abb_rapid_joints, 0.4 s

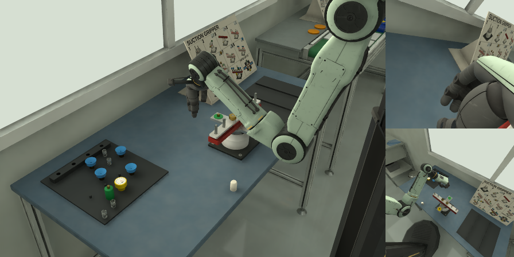R joints 25 7 118 -30 -100 43, 475 -280 170, 1 0 -100, 18 -98 0, 20, tips 20 36 148, 30 76 150, 8 76 150, -13 48 80. Torso joints 737. Base. Camera 330 893 916, 10 -81 -57, -99 -12 -1
MoveAbsJ [24.7,7.2,118.3,-29.8,-100.1,42.8], vmax, fine, tool0;
g_MoveTo 20.2;
Set_thumb [19.5,36.5,148.2];
Set_index [30.5,75.7,150.0];
Set_middle [8.2,76.0,149.8];
Set_ring [-13.3,48.3,79.8];
Set_torso [736.9];
Set_base [0.0,0.0,0.0];

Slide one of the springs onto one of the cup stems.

MoveAbsJ [24.5,7.2,118.4,-30.0,-100.3,42.8], vmax, fine, tool0;
g_MoveTo 20.5;
Set_thumb [19.7,36.2,148.3];
Set_index [30.6,75.7,150.2];
Set_middle [8.2,75.8,150.0];
Set_ring [-13.3,48.4,79.9];
Set_base [79.3,6.1,9.3];
